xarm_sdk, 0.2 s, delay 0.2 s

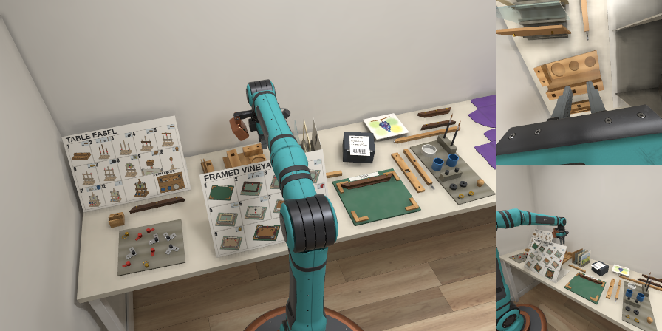R 647 -17 994, 7 -1 -100, -100 -3 -7, 28. Base. Camera -472 205 2008, 70 -10 -70, -20 -98 -6
arm.set_servo_cartesian([646.6, -16.6, 994.3, -176.3, -0.4, -88.3])
arm.set_gripper_position(217)
base.move(0.0, 0.0, 0.0)

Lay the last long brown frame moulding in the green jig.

arm.set_servo_cartesian([645.2, 126.1, 980.6, -177.4, 0.1, -87.7])
